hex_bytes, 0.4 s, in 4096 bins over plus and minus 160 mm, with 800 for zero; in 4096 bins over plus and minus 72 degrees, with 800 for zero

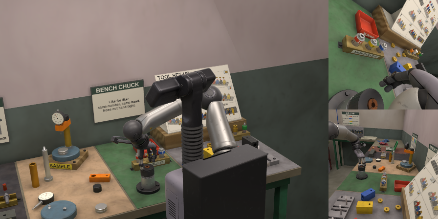R -97 761 1524, 0 100 0, 48 0 88, 61, tips 13 4 105, 20 78 106, 5 78 105, -9 34 55. Base. Camera 867, -1 34 94, 100 4 0

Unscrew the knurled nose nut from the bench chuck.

7F88009157FC803A1A26B8008008008008008007F3802800800800800800800800
